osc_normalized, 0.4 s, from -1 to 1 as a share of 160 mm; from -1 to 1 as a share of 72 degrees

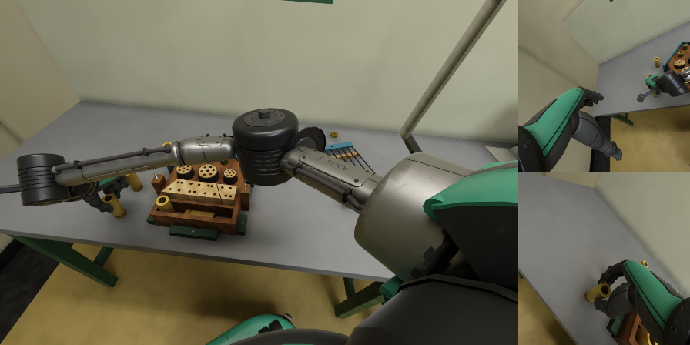R 530 132 65, -1 2 -100, 97 -24 -1, 24, tips 15 28 124, 24 68 125, 6 67 125, -10 43 56, -22 41 51. L 409 331 396, 0 0 -100, -99 16 0, 96, tips 15 12 123, 21 -106 124, 4 -106 125, -13 -107 122, -28 -104 102. Base. Head -28 43. Camera 114 -39 506, 58 -34 -74, -46 -88 4

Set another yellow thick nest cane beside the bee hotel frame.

[0.000, 0.000, 0.000, 0.000, 0.000, 0.000, 0.32, -0.001, -0.049, 0.002, 0.000, 0.042, 0.001, 0.000, 0.043, 0.000, 0.000, 0.000, 0.000, 0.000, 0.000, 0.000, 0.000, 0.000, 0.000, 0.000, 0.000, 0.000, -1.00, 0.000, 0.000, 0.000, 0.000, 0.000, 0.000, 0.000, 0.000, 0.000, 0.000, 0.000, 0.000, 0.000, 0.000, 0.000, 0.000, 0.000, 0.000, 0.000, 0.000]
